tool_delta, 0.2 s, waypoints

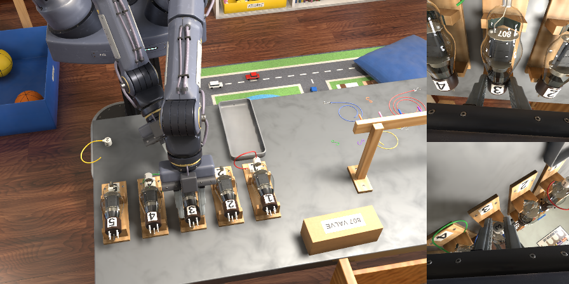R -83 920 710, 45 58 -68, 85 -50 15, 17. L -59 910 575, 6 94 -33, 99 0 16, 34. Camera 1768, -1 77 64, 100 1 0

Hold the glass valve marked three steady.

R496499506500500500483 L500499500500499499467
